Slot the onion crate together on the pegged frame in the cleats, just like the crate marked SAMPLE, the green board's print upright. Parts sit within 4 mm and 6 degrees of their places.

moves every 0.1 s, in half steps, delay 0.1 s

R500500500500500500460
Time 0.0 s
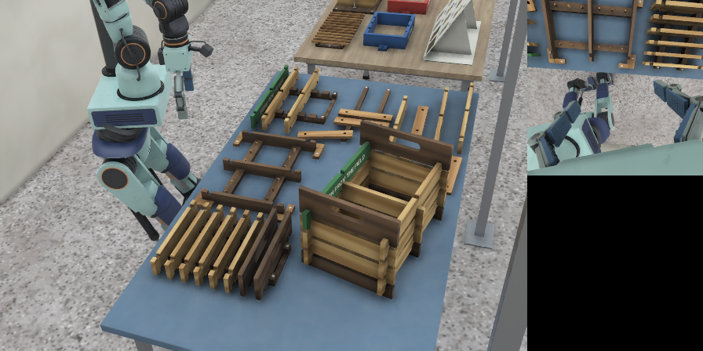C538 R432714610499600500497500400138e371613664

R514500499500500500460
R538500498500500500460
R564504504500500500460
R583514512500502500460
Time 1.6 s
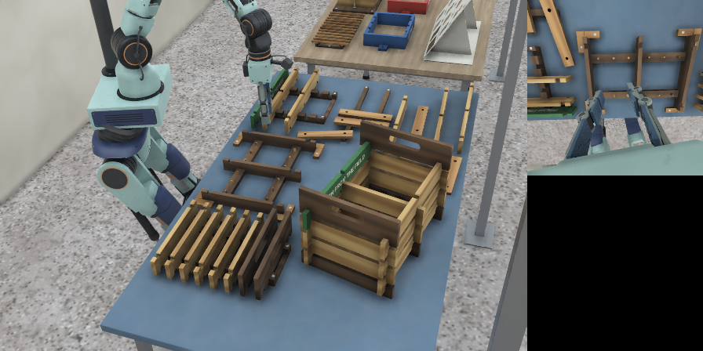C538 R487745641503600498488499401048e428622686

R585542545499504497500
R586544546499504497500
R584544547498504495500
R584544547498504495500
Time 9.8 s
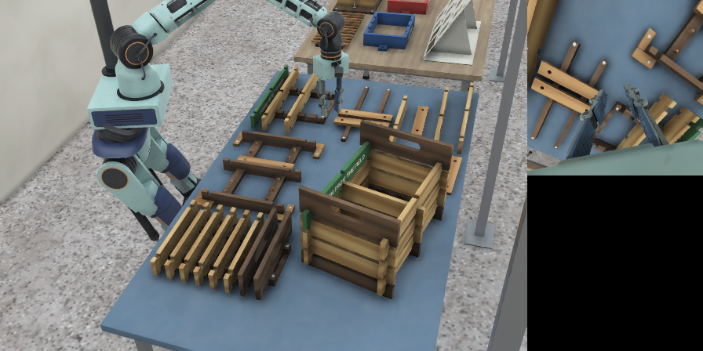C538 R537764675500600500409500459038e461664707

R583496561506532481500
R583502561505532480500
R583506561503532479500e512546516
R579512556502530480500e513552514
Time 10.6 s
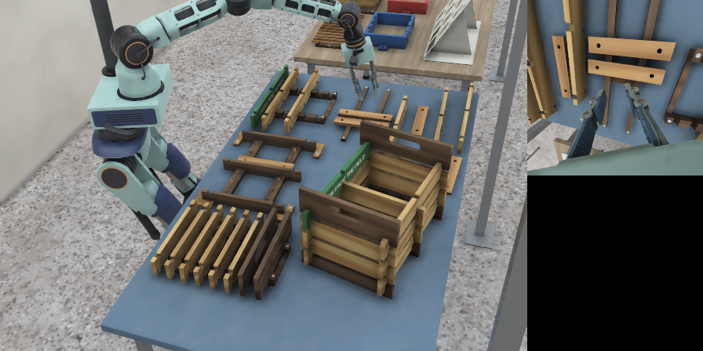C538 R568766698523597500403523500038e466681710

hold
hold
B504504496
B510509490
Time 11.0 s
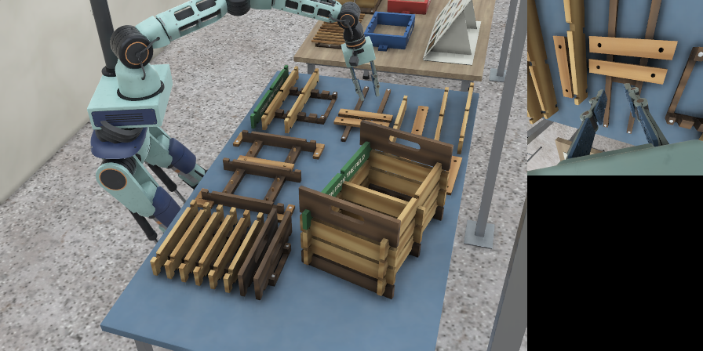C538 R569766698524597500403524500038e466681710

B517515483
B523520477
B528525471
B533529466
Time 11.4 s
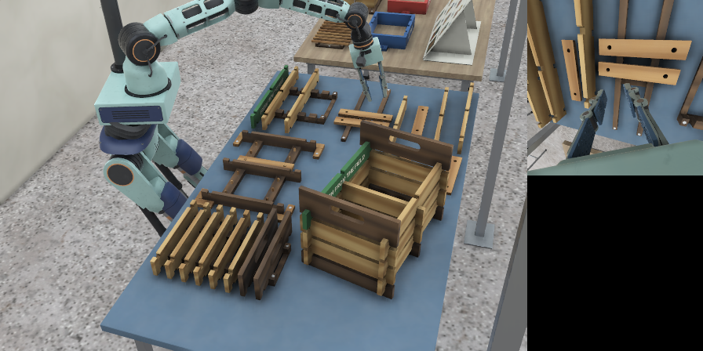C538 R576766695524597499403524505038e475681712

B536531464
B538532462
B539533460
B539533460
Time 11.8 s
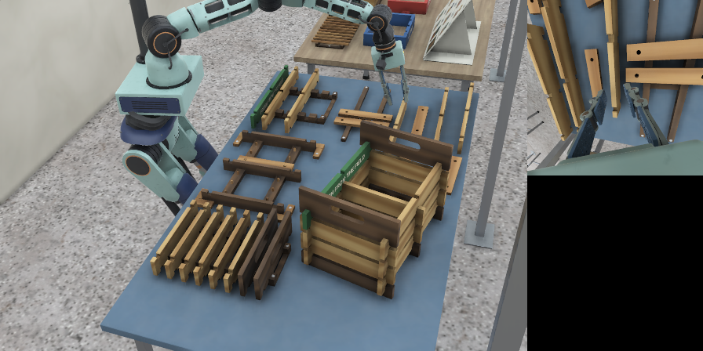C538 R593766686524597497404524516038e494681713

B537532463
B534530465
B530527469
B526523473
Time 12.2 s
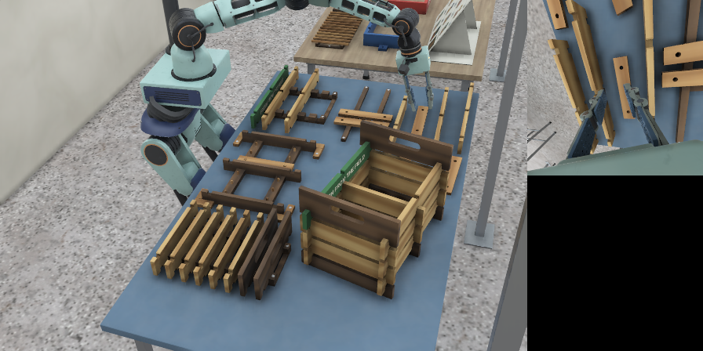C538 R610766674523597494407524527038e515681713

B521518479
B515512485
B508507492
hold
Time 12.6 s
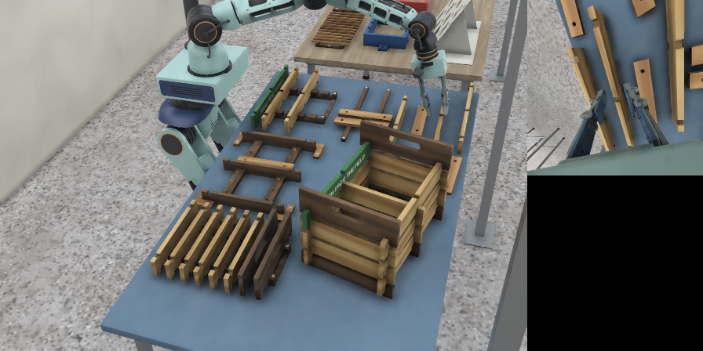C538 R619766666522597492409524533038e527681711

hold
hold
hold
hold
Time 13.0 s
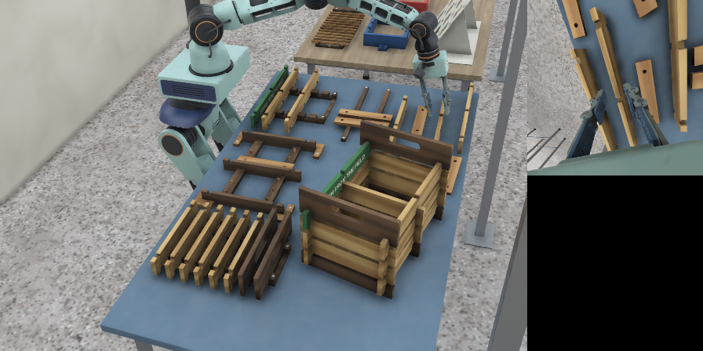C538 R620766666523597492409524533038e527681712

hold
R501510510500500500496
R506522517
R509536512
R511546501
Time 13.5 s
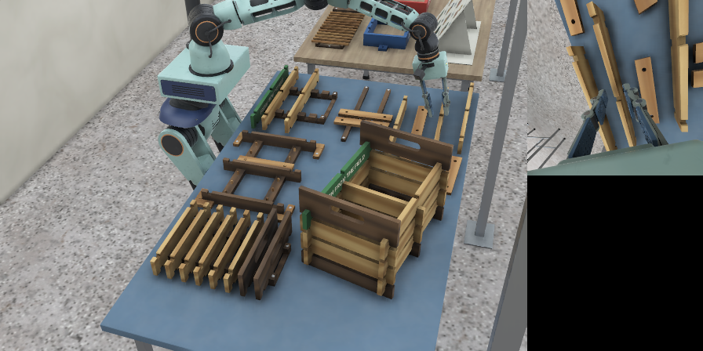C538 R620768668523597492409524533034e528682712

R509544496
R508534498
R504518497
R501506498
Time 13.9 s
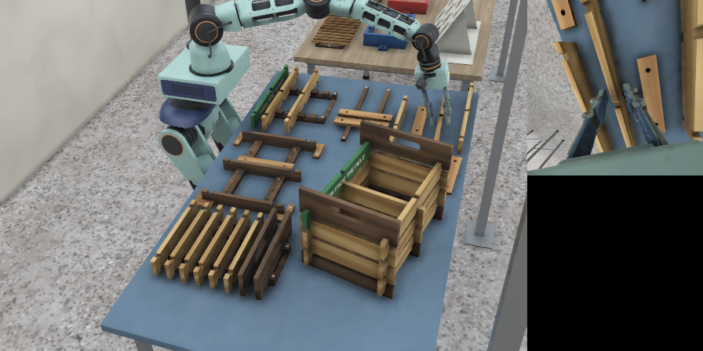C538 R622777668522597492409524533034e529689710

hold
hold
R500500500498500499466
hold
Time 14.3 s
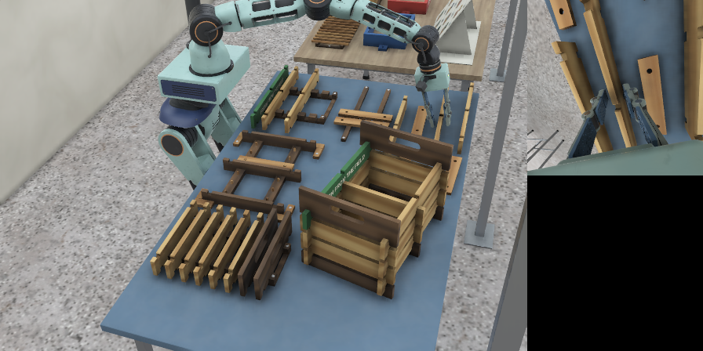C538 R622778668523597492409524533034e529689709

hold
hold
hold
hold
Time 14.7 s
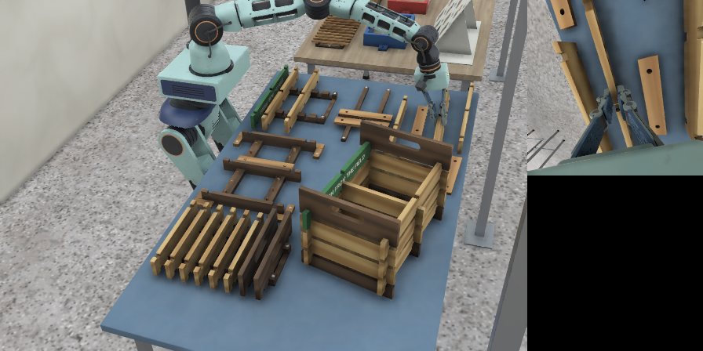C538 R622778668523597491409524533011e529689710

R500496500
R496476503
R490452501
R481428496502500501500
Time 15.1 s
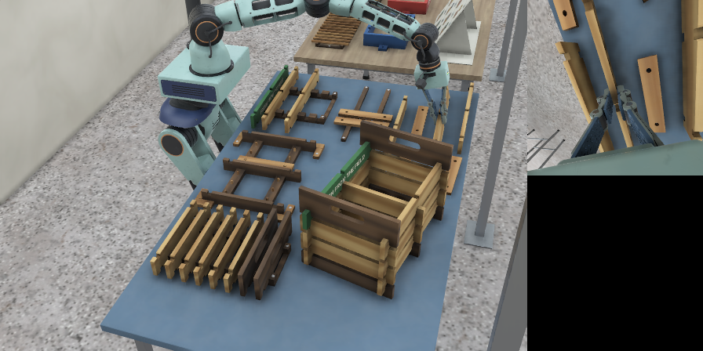C538 R622775668523597491409525533011e529687711

R472412489
R454410479501500503500e481434517
R440414473502500505500
R436418471502500505500
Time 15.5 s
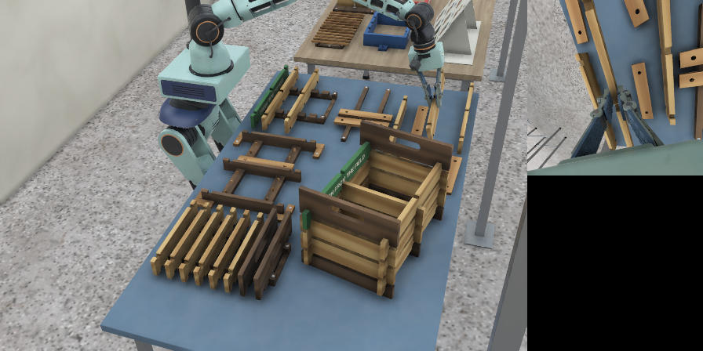C538 R614756664522597492409524533011e525673714

R435420468502500505500
R435422468502500505500
R434422467502502505500
R432424466502502505500e469448501
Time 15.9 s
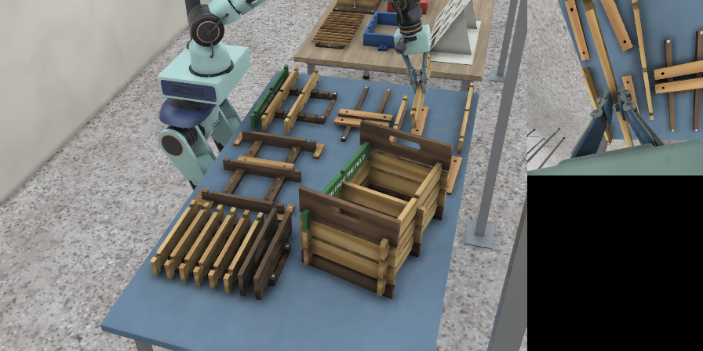C538 R600738658520598493408521533011e519658716

R429426467502500505500e470452499
R426426465502500505500
R427430463502500505500
R423434461502500505500
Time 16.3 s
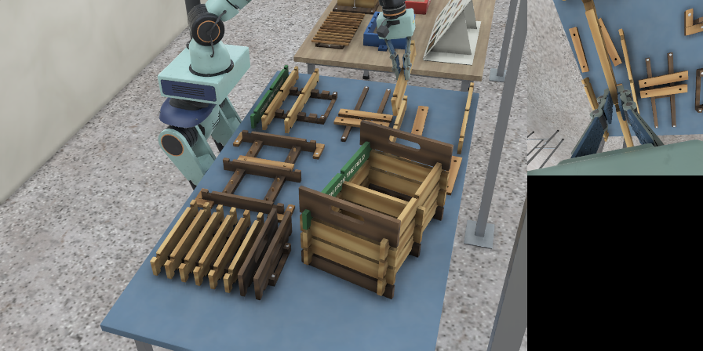C538 R585722650517598494407518534011e511646715

R419442461502502505500
R415450459502502505500
R412462457501500507500
R411490454502500508500e477478487
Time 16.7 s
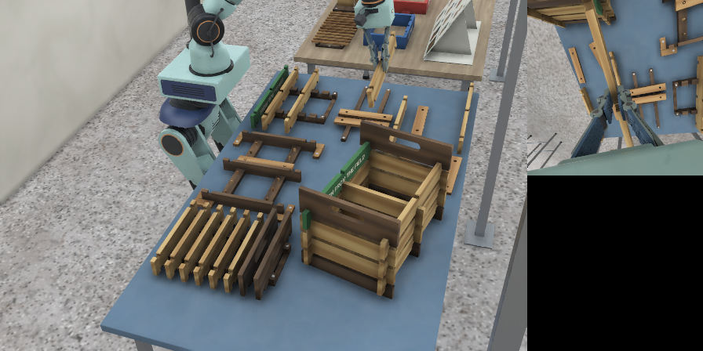C538 R567710641514599495407514534011e502636713

R408516455503500506500e485486487
R413540455502500505500
R417554460502502505500
R422562463502502505500
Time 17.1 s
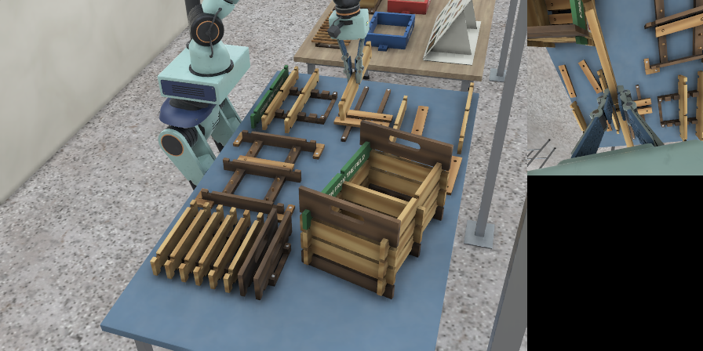C538 R547715631510599497407510534011e498632710

R425564462502500505500
R425564462502500505500
R426566465500500504500
R426568465500500504500e515514469
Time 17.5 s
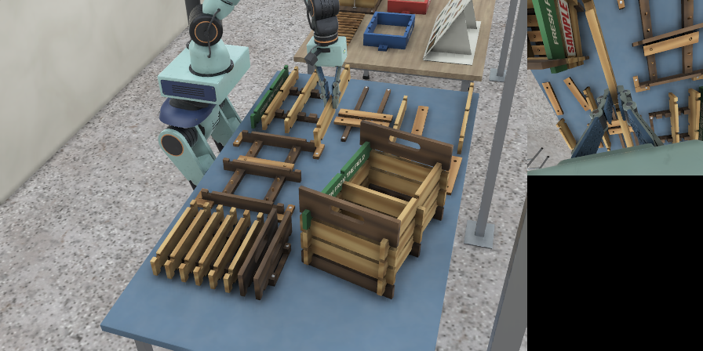C538 R530729623506600498406506535011e498632704

R427568466502500505500
R430572465502500505500
R432574466500500504500
R432574466500500504500
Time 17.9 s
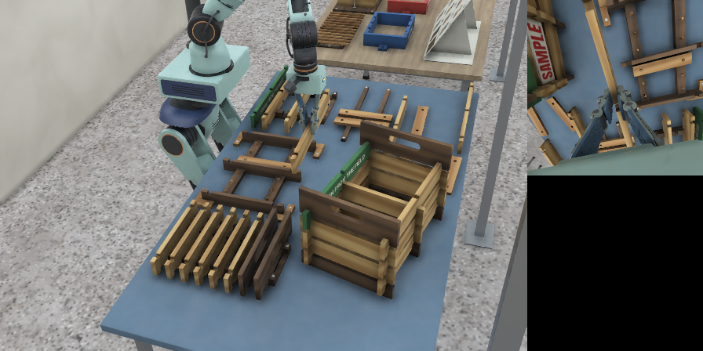C538 R514745615503600499406503535011e501635695

R435572468500500504500
R446572474e516534452
R461566480501502503500
R480540491
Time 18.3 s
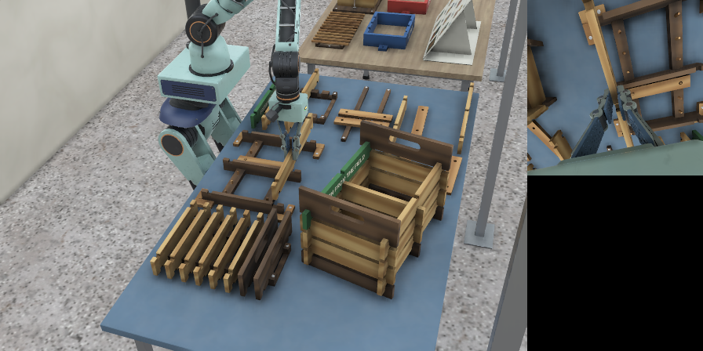C538 R502762609501600500406501535011e504642683

R493512496499500502500
hold
hold
R505500498
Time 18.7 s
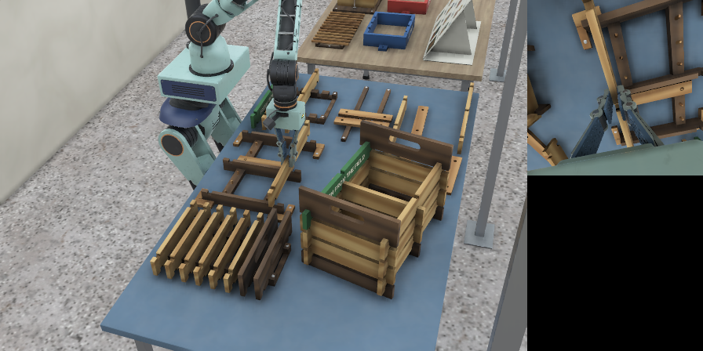C538 R500765608500600500406500535011e505645680

R508504498498502499500
R507512499
R502520501
R498522499
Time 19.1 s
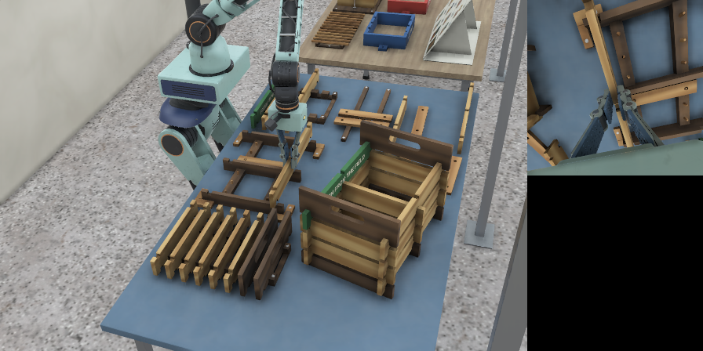C538 R501767608500600499407500536011e506645680

R498518499
R500518500
R502516501
R500510500
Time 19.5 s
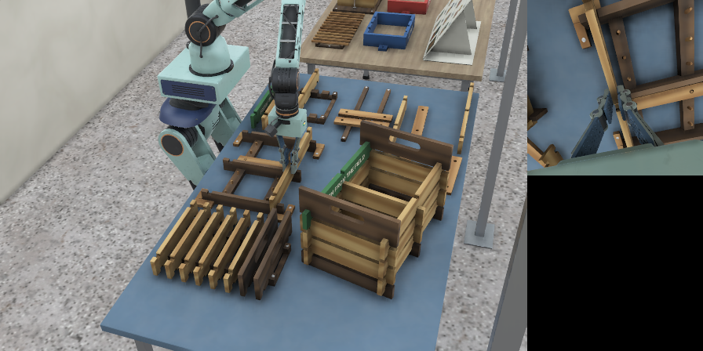C538 R501772608500600499407500536011e507648678

hold
hold
R500500500499500502537
hold
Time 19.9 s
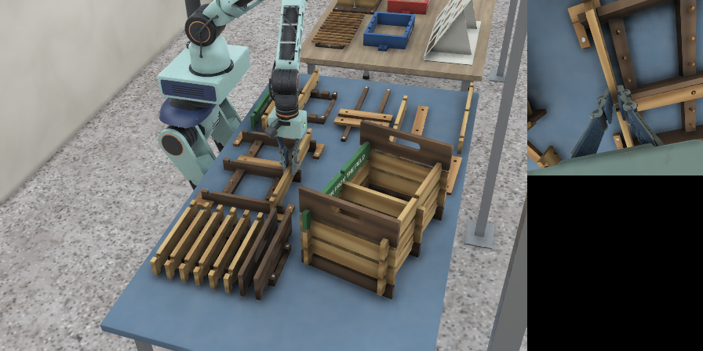C538 R501772607500600499407500536012e507648678

hold
hold
hold
hold
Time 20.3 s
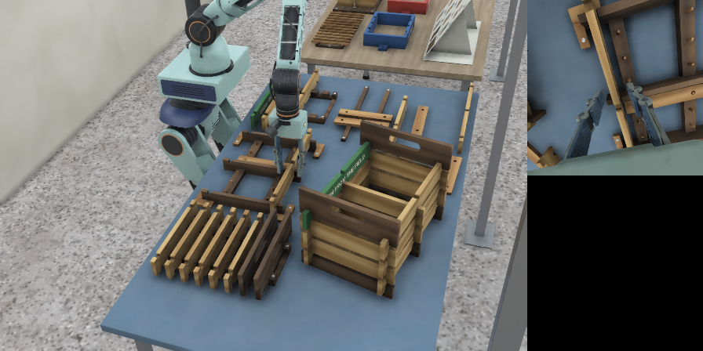C538 R501772607499600499407500536048e507648678

R502496501
R502476501
R503452502
R525436505501498498500
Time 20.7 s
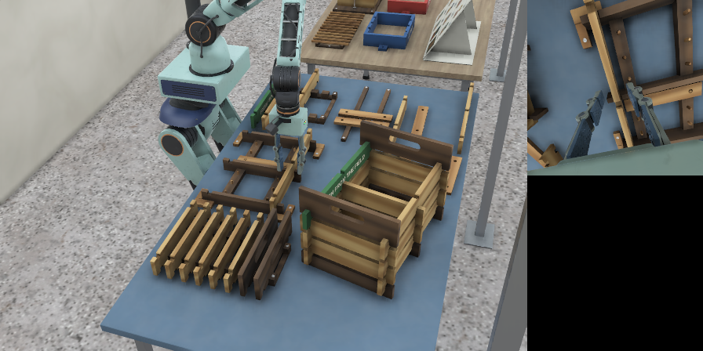C538 R501769608499600498407500536048e507647679

R552432506503496499500
R580444508502494501500e512498536
R597460511500492500500e520512534
R606472512500492500500
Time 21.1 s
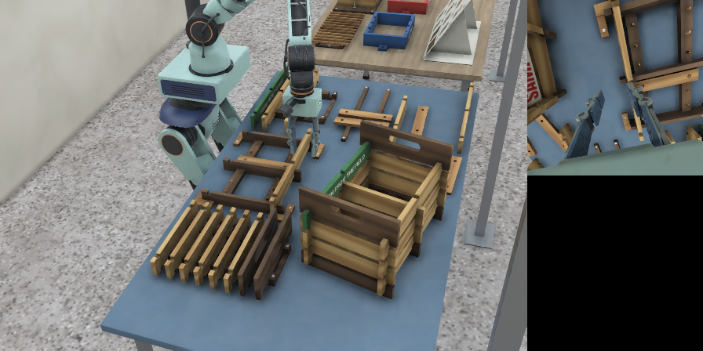C538 R514755609500600499405500532048e506643686

R608476513500492500500
R609482514500492500500
R609490514501492498500
R609500511501492498500
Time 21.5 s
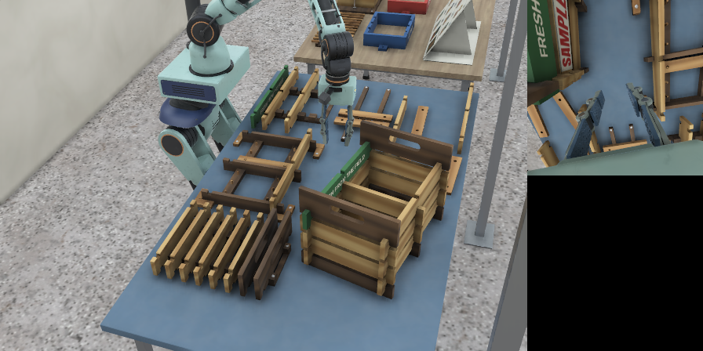C538 R538751613499600499404499526048e511648690

R609510511499492497500e531548494
R606520512499492497500e532556493
R605528513499492497500
R602536511501494498500
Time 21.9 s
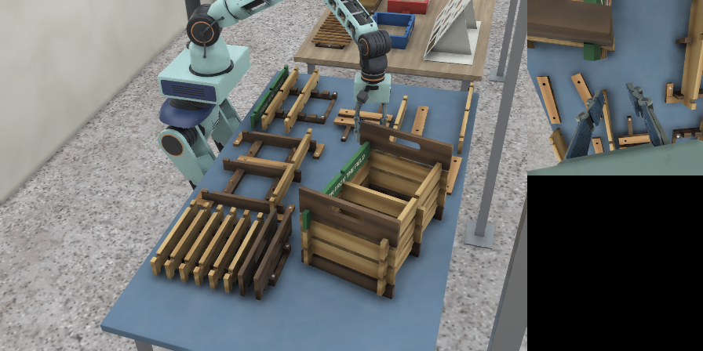C538 R562754615499600500402499521048e517659689

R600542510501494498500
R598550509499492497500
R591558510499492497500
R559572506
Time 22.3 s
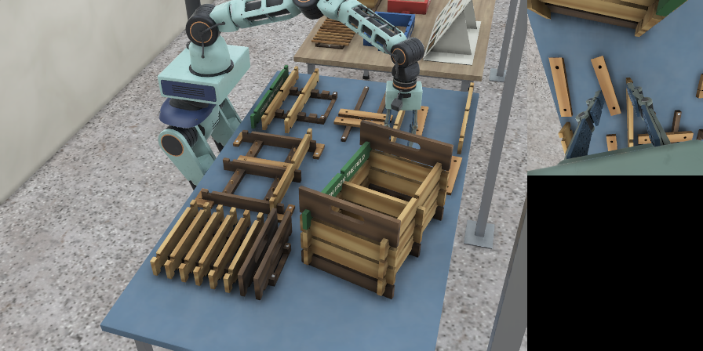C538 R583763618499600500401499515048e522675681

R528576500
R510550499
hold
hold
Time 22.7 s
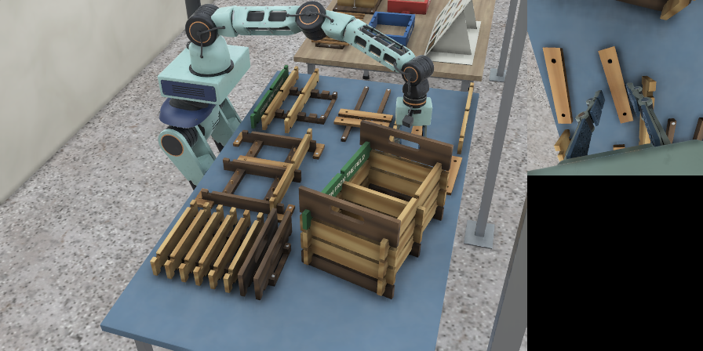C538 R589776619499600500401499514048e523689675

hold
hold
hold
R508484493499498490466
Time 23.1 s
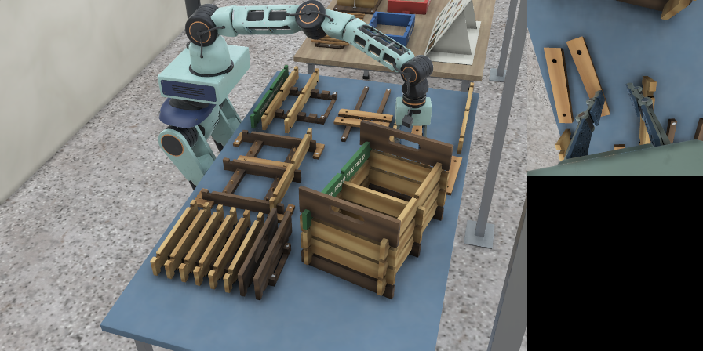C538 R589776619500600500401500514048e523689675

R518472489497498480500
R521474487495500472500e502448529
R527490485495500468500
R529496482495500465500
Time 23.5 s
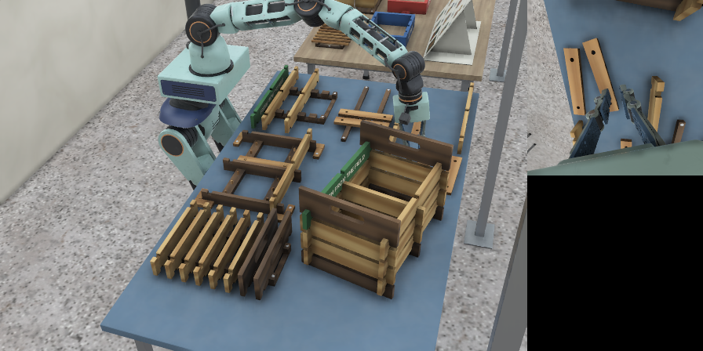C538 R593771616516599498402516514015e523681679

R529496482495498465500
R528496483494498467500
R528500483496500466500
R525514484497500469500
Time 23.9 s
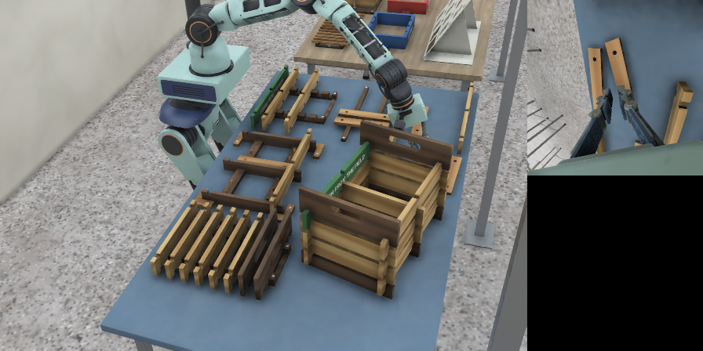C538 R600771613542591494410542512014e521672680

R521526484496500475500
R511520492497500485500
R501506498498500495500
R500498500
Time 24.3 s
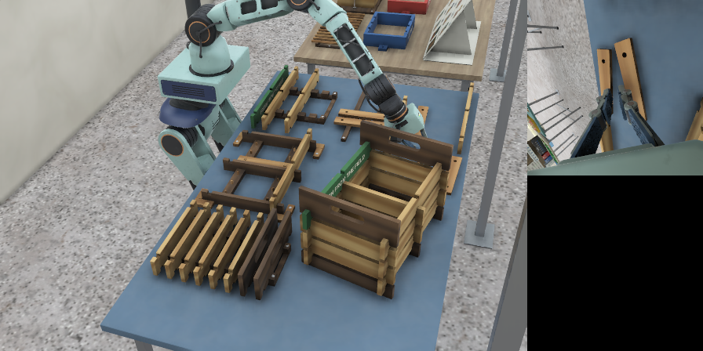C538 R603775610556583493418556511014e518670674

hold
R503504499
R516514500
R528526500500498500500
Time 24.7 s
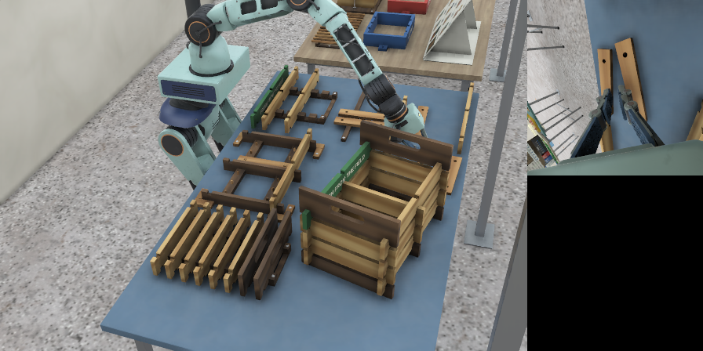C538 R604775610556583492418556511014e518670674

R528532500
R517526498
R490514501
R466504504e494474506
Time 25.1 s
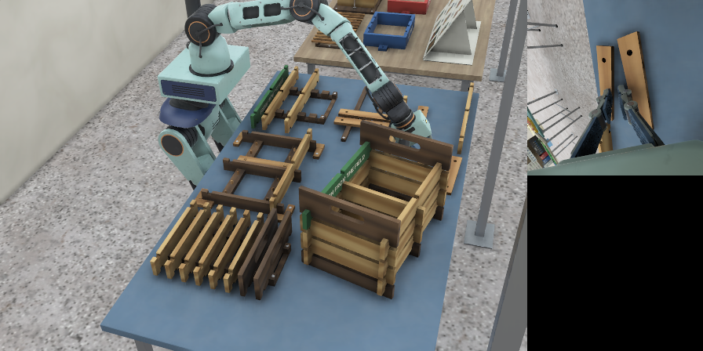C538 R608781610555583493418556510014e520678673

R449498505
R444502510
R445502508
R453502506
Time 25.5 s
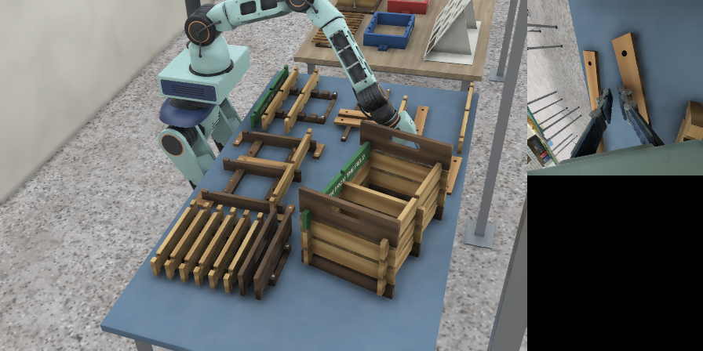C538 R598781612556582492418557510014e518670673

R475502504501500503500
hold
hold
R500500500
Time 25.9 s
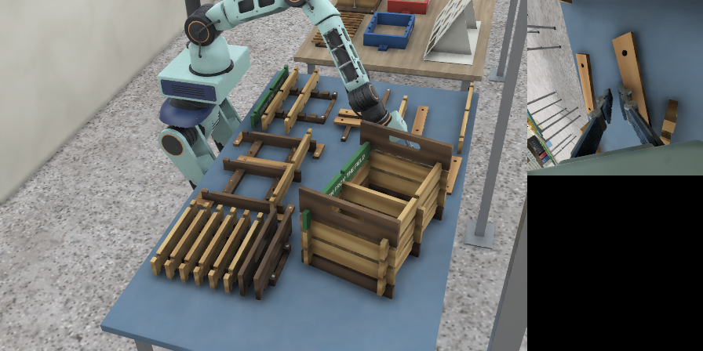C538 R593781612555583493418556511014e516666673

R500494500500500500534
R503474499
R503452499
R499444502502500508500
